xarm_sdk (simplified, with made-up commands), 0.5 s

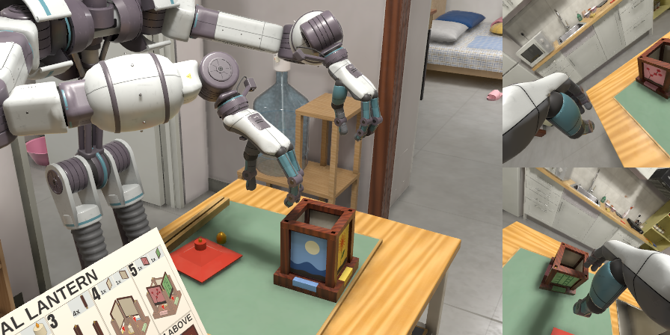R 740 -166 209, 4 1 -100, 100 -9 4, 88, tips 21 5 153, 33 113 155, 9 115 154. L 741 180 231, -1 0 -100, -100 0 1, 26, tips 21 -35 153, 33 -81 155, 9 -81 154. Base. Camera 1347 -1025 734, -55 72 -41, 80 60 -1
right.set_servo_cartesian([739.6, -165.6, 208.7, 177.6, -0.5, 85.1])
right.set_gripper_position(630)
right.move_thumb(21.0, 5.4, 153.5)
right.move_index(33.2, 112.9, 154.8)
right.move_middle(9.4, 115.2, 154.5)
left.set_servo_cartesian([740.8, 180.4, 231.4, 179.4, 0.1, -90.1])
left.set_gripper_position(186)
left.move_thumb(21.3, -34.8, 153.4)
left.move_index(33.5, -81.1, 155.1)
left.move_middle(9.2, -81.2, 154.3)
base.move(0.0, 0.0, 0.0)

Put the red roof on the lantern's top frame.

right.set_servo_cartesian([636.4, -211.8, 168.7, 177.3, -0.2, 69.5])
right.set_gripper_position(367)
right.move_thumb(21.0, 24.1, 153.5)
right.move_index(33.2, 91.5, 154.9)
right.move_middle(9.4, 94.0, 154.5)
left.set_servo_cartesian([740.8, 180.5, 230.9, 179.4, 0.1, -90.1])
left.set_gripper_position(187)
left.move_thumb(21.4, -34.5, 153.4)
left.move_index(33.5, -81.2, 155.0)
left.move_middle(9.2, -81.2, 154.2)
base.move(0.0, -0.1, 0.0)
